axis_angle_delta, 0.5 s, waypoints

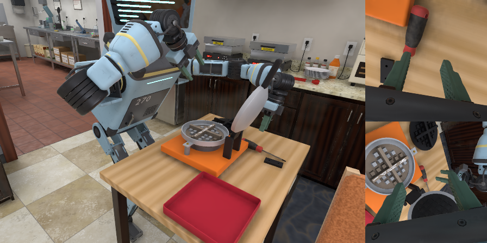R 423 -82 350, 12 66 -74, 13 73 67, 64. L 641 167 98, -10 -18 -98, -5 98 -18, 45. Base. Camera 877 -756 520, -54 73 -42, 79 61 5

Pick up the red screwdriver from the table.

left position: 1.5 -3.5 -3.6; rotation: -0.06 -0.51 -0.86 5.7
base: 0.0 0.0 0.0
